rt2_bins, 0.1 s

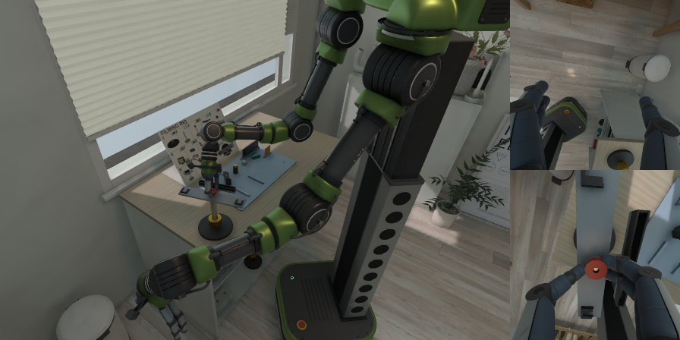R 547 -53 1011, -1 -1 -100, -22 -98 1, 23, tips 0 -21 145, 12 19 146, -12 19 146. L 671 437 1020, 9 3 -100, 79 -61 6, 126, tips 0 75 145, 12 -74 147, -12 -74 147. Base. Camera 465 862 1803, -8 -79 -60, -100 9 1

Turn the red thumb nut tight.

0 128 128 128 128 128 88 238 128 124 129 128 130 128 128 130 128 128 128 128 128 128 128 0 128 128 128 128 128 128 128 128 128 128 128 128
